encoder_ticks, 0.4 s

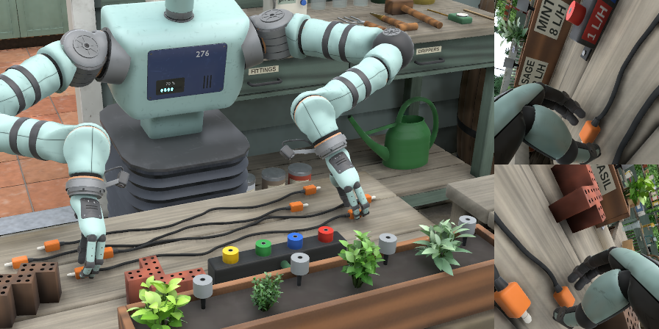R joints 61 73 -46 107 71 -90 71, 592 -336 22, 1 -30 -95, 100 2 0, 33, tips 13 15 105, 20 62 105, 5 61 105. L joints 95 58 -85 108 78 -100 103, 585 189 22, 0 34 -94, -100 0 0, 35, tips 13 -14 105, 20 -61 105, 5 -62 105. Torso joints 151. Camera 1627 -474 684, -84 35 -42, 38 92 1
2746,2875,1523,3270,2851,1021,2851,33,13,15,105,20,62,105,5,61,105,3134,2709,1085,3281,2938,915,3215,35,13,-14,105,20,-61,105,5,-62,105,151

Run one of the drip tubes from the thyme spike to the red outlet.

2737,2870,1521,3266,2837,1032,2850,19,13,23,105,20,53,105,5,53,105,3124,2705,1084,3276,2926,926,3210,20,13,-22,105,20,-53,105,5,-54,105,151
